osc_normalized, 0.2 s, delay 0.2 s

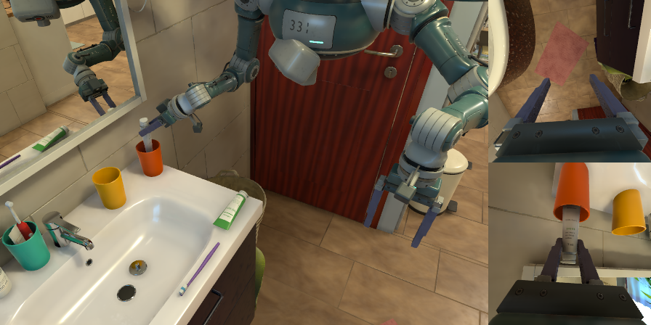R 262 -443 171, 20 -78 -59, 97 25 0, 28. L 389 300 239, 6 -4 -100, -6 -100 3, 80. Camera 922 266 778, -68 -37 -63, -48 88 -1

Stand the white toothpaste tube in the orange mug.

[0.007, -0.025, -0.069, 0.047, 0.019, -0.010, 0.44, 0.000, 0.000, 0.000, 0.000, 0.000, 0.000, -1.00]
